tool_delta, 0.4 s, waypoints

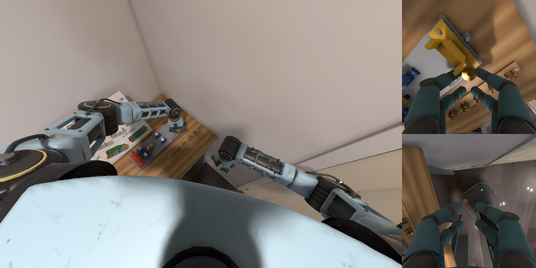R 104 673 170, 0 100 0, 68 0 -73, 22, tips 19 -19 131, 19 19 131, -19 19 131, -19 -19 131. L -143 746 404, 0 100 0, 99 0 11, 21, tips 18 19 131, 19 -19 131, -19 -13 129, -19 11 129. Base. Camera 804, 0 90 45, 100 0 0

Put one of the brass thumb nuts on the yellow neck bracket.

R499500500499499500500i500500500m500500499r500500500 L502500504500501500485t500497499i500504499m500498500r500501500 B500500500
